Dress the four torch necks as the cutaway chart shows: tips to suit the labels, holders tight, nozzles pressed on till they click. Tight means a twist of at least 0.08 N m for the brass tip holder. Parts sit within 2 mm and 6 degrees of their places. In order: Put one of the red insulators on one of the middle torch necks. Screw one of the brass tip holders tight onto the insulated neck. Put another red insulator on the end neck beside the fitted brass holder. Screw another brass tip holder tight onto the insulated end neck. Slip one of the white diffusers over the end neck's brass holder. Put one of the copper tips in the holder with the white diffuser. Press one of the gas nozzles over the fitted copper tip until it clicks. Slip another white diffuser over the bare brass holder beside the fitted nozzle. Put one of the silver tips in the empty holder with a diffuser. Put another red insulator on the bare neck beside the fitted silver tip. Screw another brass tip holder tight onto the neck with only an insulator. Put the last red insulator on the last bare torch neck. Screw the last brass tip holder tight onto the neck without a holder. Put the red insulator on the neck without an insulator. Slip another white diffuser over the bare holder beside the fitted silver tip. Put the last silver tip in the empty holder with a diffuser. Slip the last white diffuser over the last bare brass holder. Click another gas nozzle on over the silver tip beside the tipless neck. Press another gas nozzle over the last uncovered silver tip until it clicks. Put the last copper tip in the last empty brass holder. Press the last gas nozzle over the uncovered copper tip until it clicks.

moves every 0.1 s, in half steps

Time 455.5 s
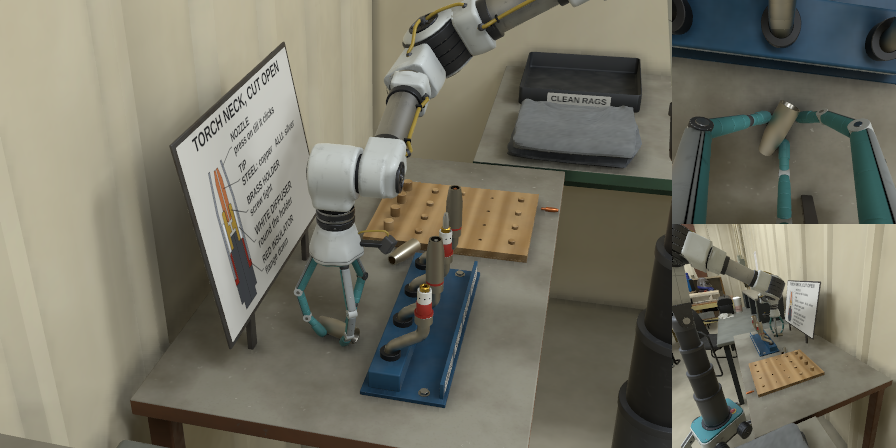C529 R491719548500600500437500422036t500475700i520512700m478513699e537623624

Rt500499500i500500499m504498501
Rt500504498i496497498m504497499
Rt500509497i491494497m508495497
Rt500509498m506495497
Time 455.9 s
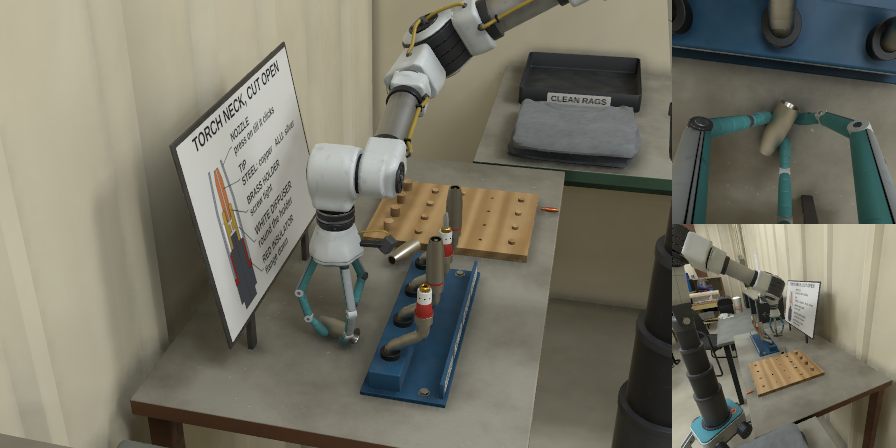C529 R491719548500600500437500422031t500476699i516511698m482512699e537623624

R502494499i494494499
R502486499t500507499i496494499
R502478499i497494499m504494499
R504472498m503494498
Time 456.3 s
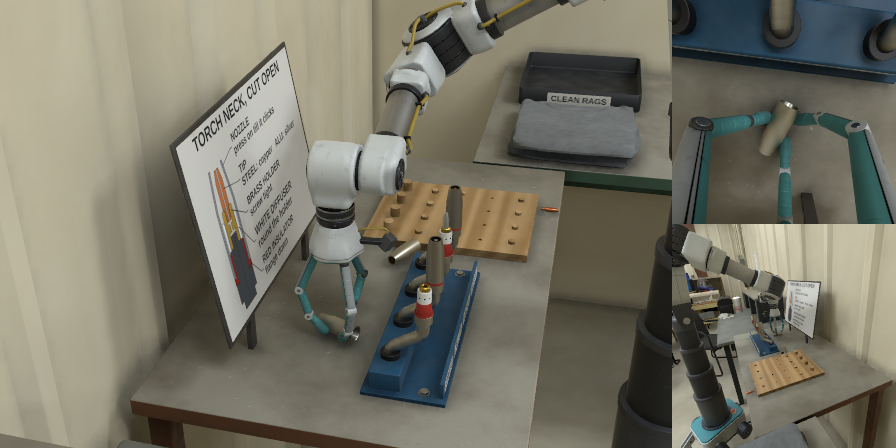C529 R491717548499600500437500422031t500475699i516510699m482512699e537623624

R504472498
R504470498e492484506
R502470499
R502470499
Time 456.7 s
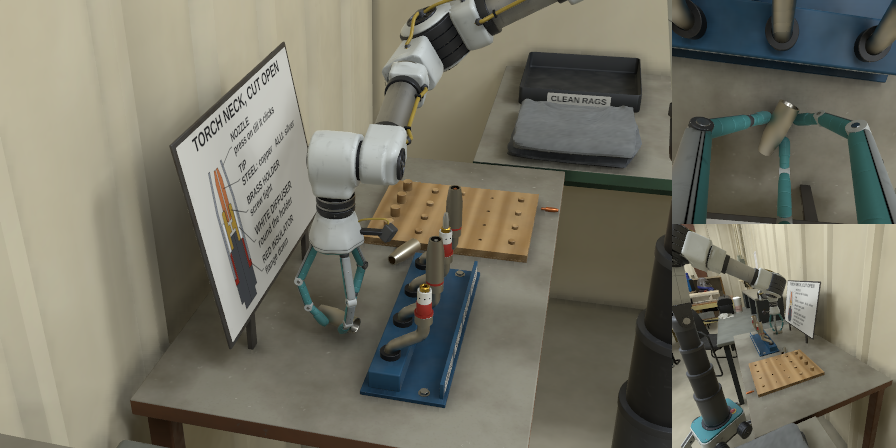C529 R491713548499600500437500422031t500475700i516510699m482511698e536621625

R502476499t500508498i498494499m502494499
R504484498
hold
R502494499
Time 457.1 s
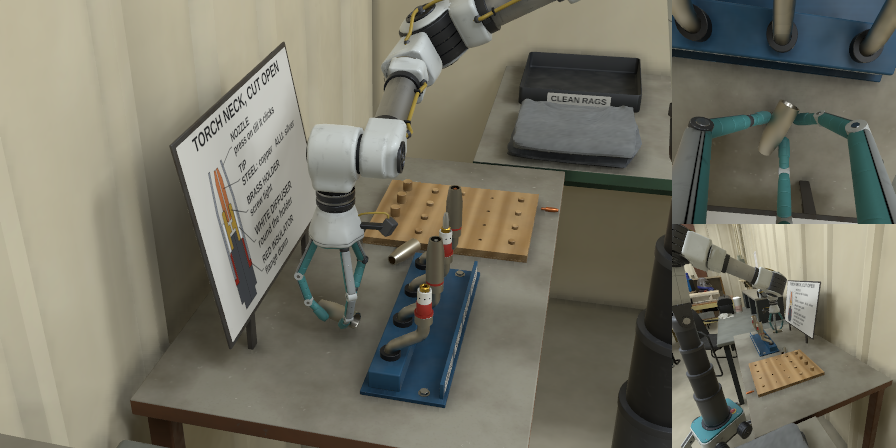C529 R491711548499600500437500422031t500475700i516510699m481511698e536619626

hold
hold
hold
R503490514500536500500
R504484531500574500500
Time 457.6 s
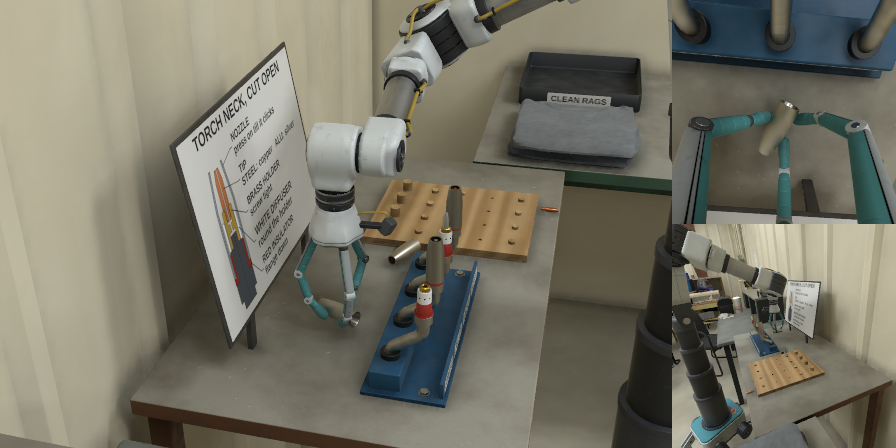C529 R491710549500600500431500427031t500475700i516510699m481511698e536619626

R506488548500606500500
R508498556500620500500e528518546
R508508561500626500500e530522547
R507516559500624500500e531522545
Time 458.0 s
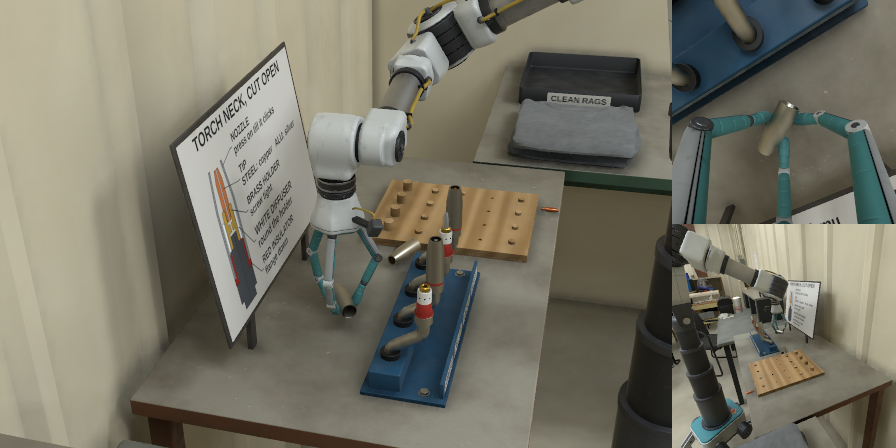C529 R492710557500600500402500483031t500475700i516510699m481511698e540622633

R507524555500594500500
R506526544500560500500
R504520530
R504512513
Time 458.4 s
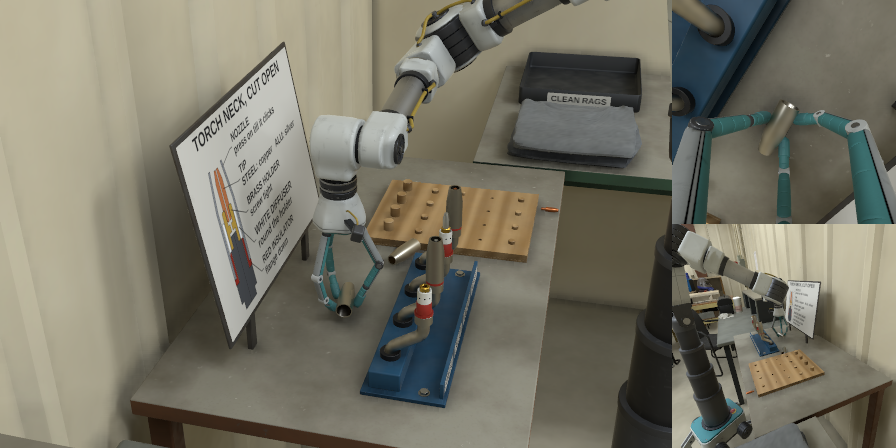C529 R492714564500600500401500516031t500475700i516510699m481511698e544625638

hold
hold
hold
R502504499i499493499m502494499
R502510499
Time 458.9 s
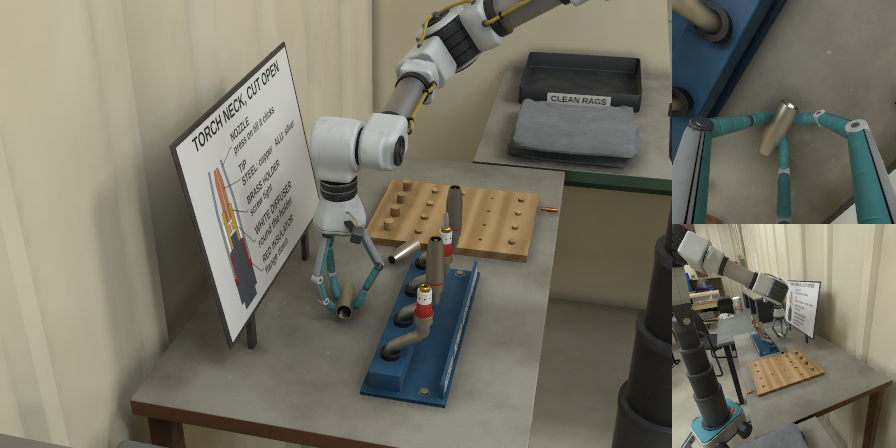C529 R492715565500600500401500517031t500475700i516510699m481511698e544626639

hold
hold
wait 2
R502498499
R502502499
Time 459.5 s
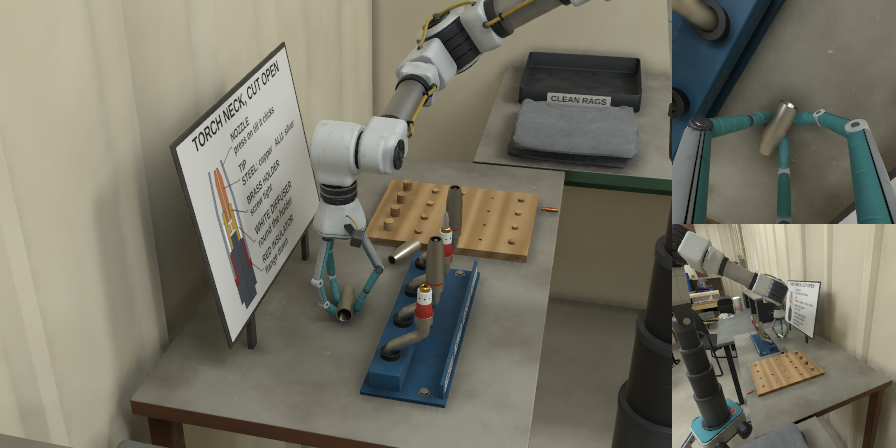C529 R492717565500600500401500517031t500475700i517510699m481511699e545626638

R502506499
R504506498
R504504498
R504504498
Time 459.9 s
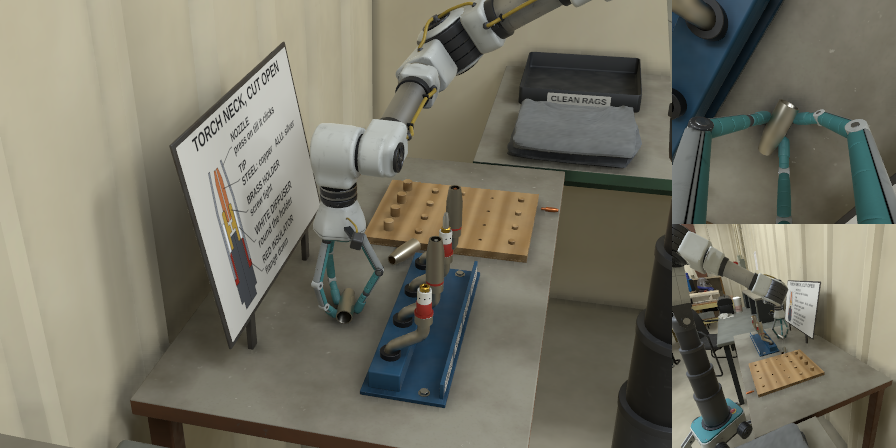C529 R492718565500600500401500517031t500475700i517510699m481511699e545627638

R502504499
hold
R502500499
hold
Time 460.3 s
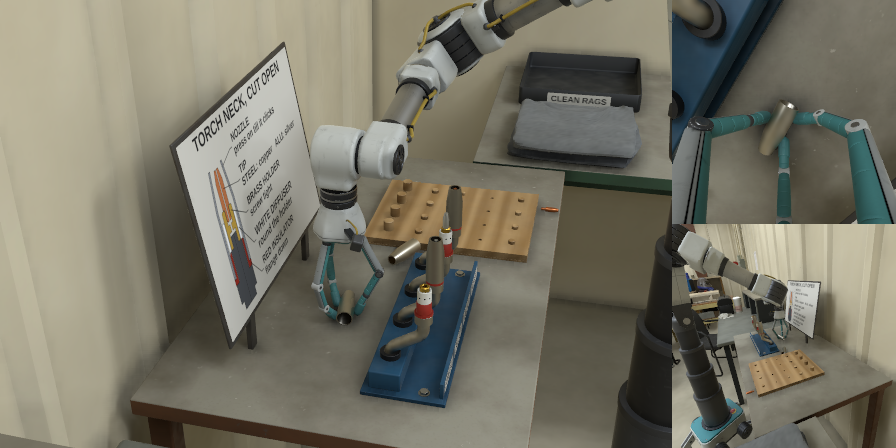C529 R492719565500600500401500517031t500475700i517509699m481511699e545627638

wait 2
R502500499t500507498i499496499m501496499
Rt500502500i500499500m500499500
Rt500499500i501500500m499500500
Rt500499500i501501500m499501500
Rt500498500i502501500m498501500
Rt500498500i503501500m497501500
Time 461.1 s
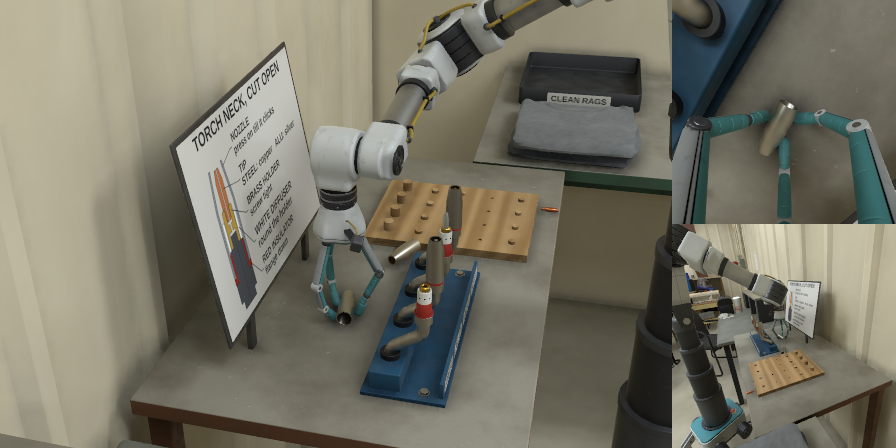C529 R492719565500600500401500517035t500473700i518511699m480512699e545627638

Rt500495500i507503500m495502500
Ri509505500m494503500
Rt500498500
Rm497501501
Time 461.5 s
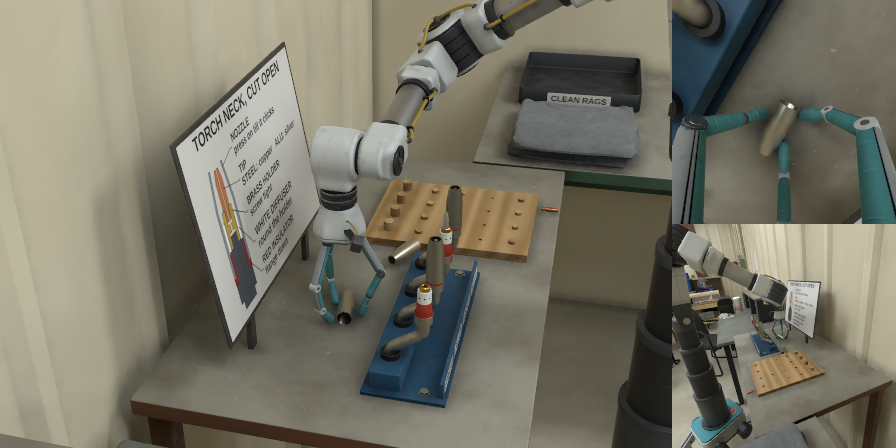C529 R492719565500600500401500517049t500468700i527515699m474515699e545627638

hold
hold
R504474498
R504452498498504501500
R503440501489518501500
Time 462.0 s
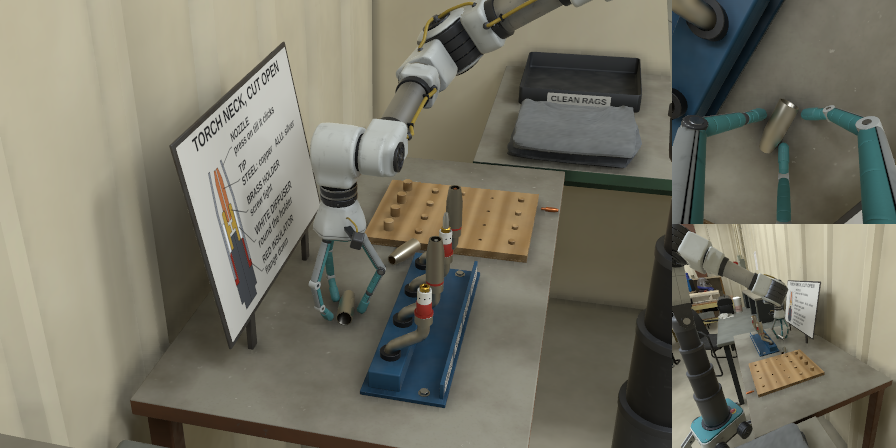C529 R492718565500600500401500517051t500468700i528516699m472516700e545626638

R503444505478536500500t500503500i498499500m503499500
R503460514463558498500t500504499i496498499m505498499
R503474519450578494500t500508498i491495498m510495498
R502486526442588487500t500501500i499500500m501499500e574498599
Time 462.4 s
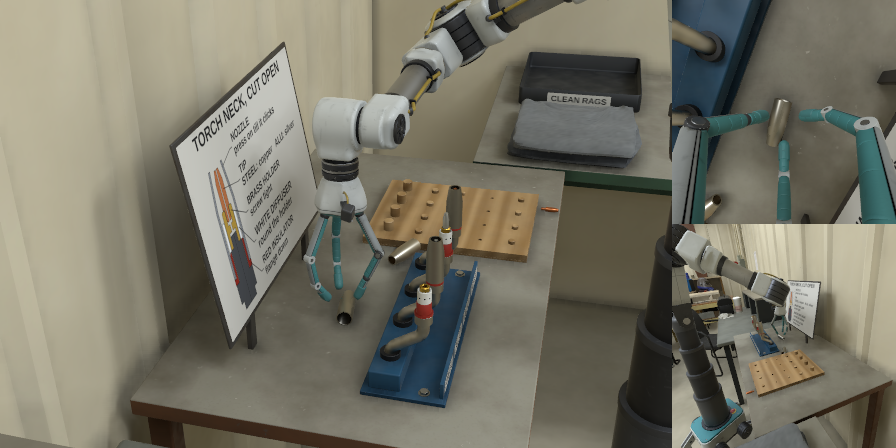C529 R492710565499599487407503537044t500472699i525514699m476514699e550625648

R503490528436594479500t500498501i502501501m497502501
R501494529434592471500
R500498527433590464500m498501500
R500500527431586456500
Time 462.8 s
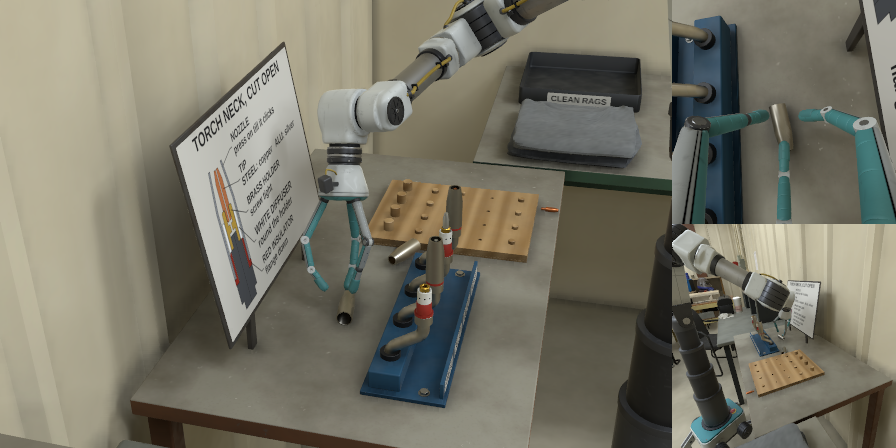C529 R493708567495588452442537573044t500471700i525514699m475515700e563625662

R500502527432582449500
R498502528431576443500
R497504526435566441500
R498512528451548455500
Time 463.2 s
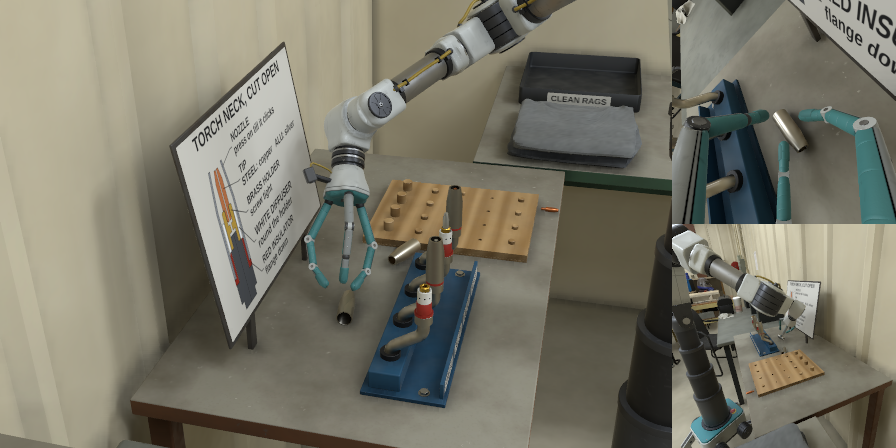C529 R492708570492567426490573567044t500471700i525514699m475514699e572627668

R499516525
R500514518486512489500
hold
hold
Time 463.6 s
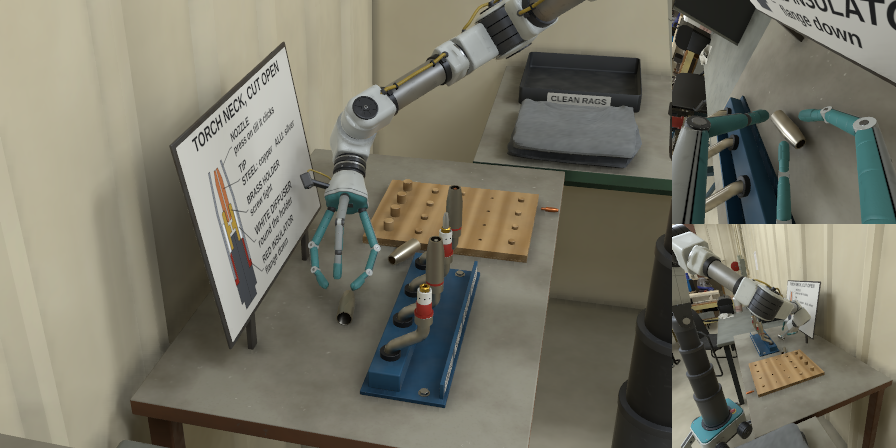C529 R491710573490557419507582557044t500471700i525514699m475514699e575629668

hold
hold
R510506488
R516512479
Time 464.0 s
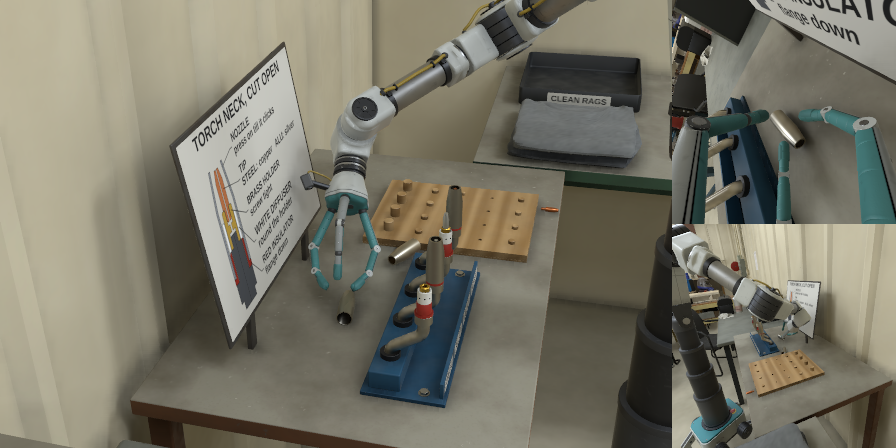C529 R492711572490557419507582557044t500471700i525514699m475514699e575630668

R522520469502498499500
R521518467
R516514474
hold
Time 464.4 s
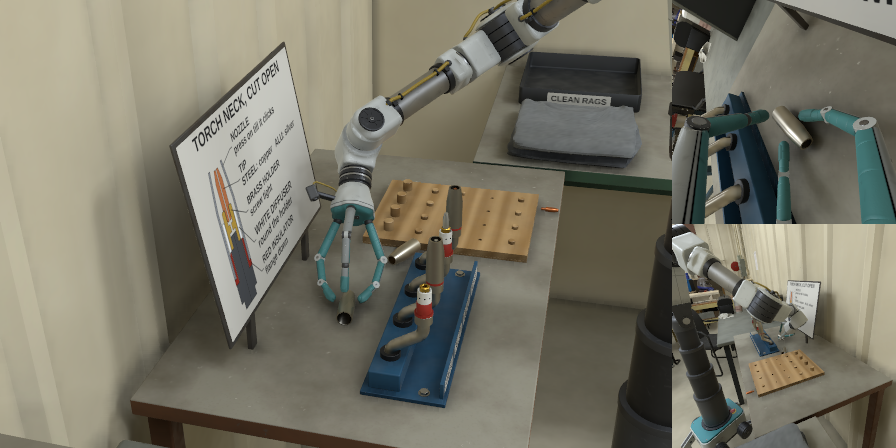C529 R495714568491558419507582557044t500471700i525514699m475514699e575632667

hold
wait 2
R503500496
R503504496
R502508495
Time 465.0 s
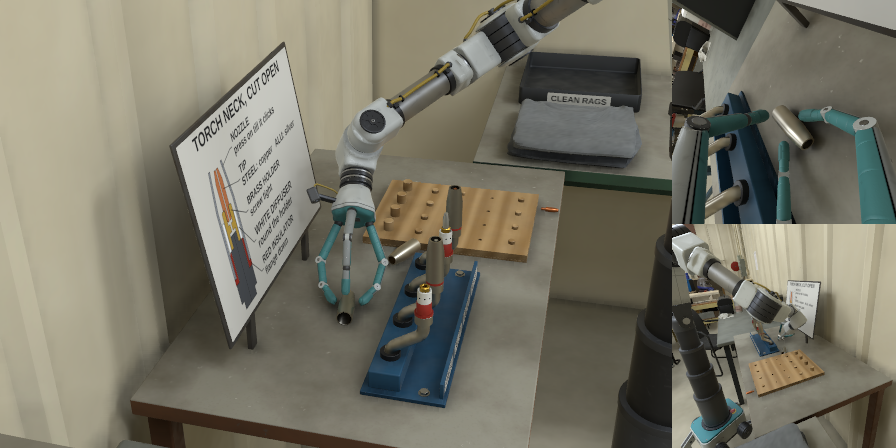C529 R495714568491558419507582557044t500471700i525514699m475514699e575632666

R502510495
R502508495
R502508495
R502506495
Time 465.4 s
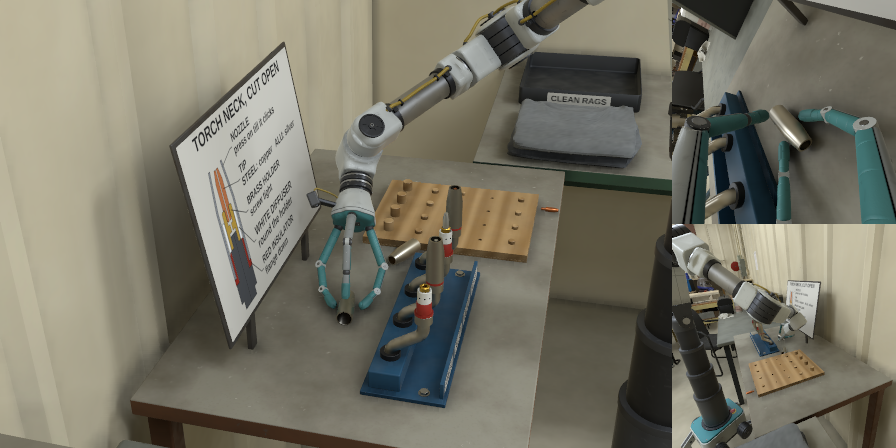C529 R495716567491558419507582557044t500471700i525514699m475514699e575633665

R503506496
hold
hold
hold
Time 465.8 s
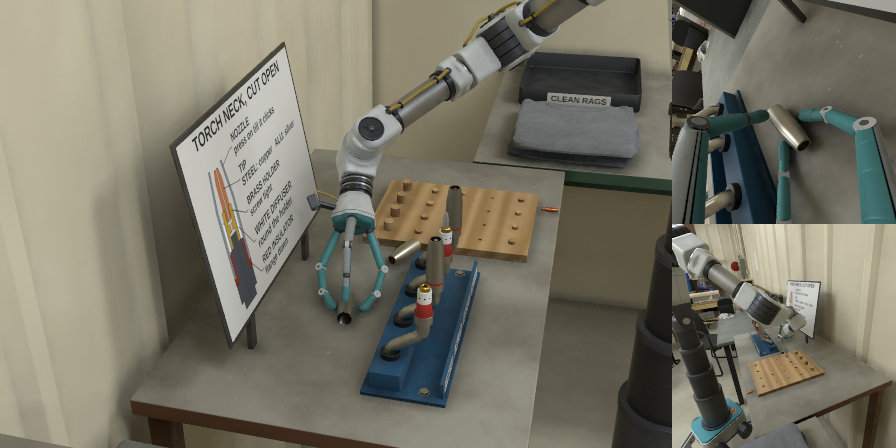C529 R495717567491558419507582557044t500471700i525514699m475514699e575634664

R501498497
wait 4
Rt500502500i498499500m502499500
R502500499t500504499i496498499m505498499
Rt500509497i489494497m511494497
R504500498t500515496i482490495m518490495
